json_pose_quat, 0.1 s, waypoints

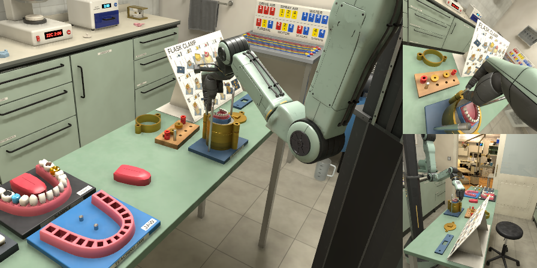R 190 -492 998, 0 -7 -100, -7 -100 7, 0, tips 19 43 149, 22 66 151, 8 54 76, -13 52 68. Base. Camera 567 557 1489, -28 -83 -48, -95 29 6
{"arm": {"position": [0.190, -0.492, 0.998], "rotation": [0.034, 0.999, -0.034, 0.002], "gripper": 0.000, "thumb": [0.019, 0.043, 0.149], "index": [0.022, 0.066, 0.151], "middle": [0.008, 0.054, 0.076], "ring": [-0.013, 0.052, 0.068]}, "base": [0.000, 0.000, 0.000]}

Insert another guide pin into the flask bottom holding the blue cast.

{"arm": {"position": [0.190, -0.492, 0.995], "rotation": [0.037, 0.999, -0.037, -0.001], "thumb": [0.021, 0.049, 0.147], "index": [0.023, 0.059, 0.148], "middle": [0.008, 0.054, 0.077]}, "base": [0.001, 0.000, -0.001]}
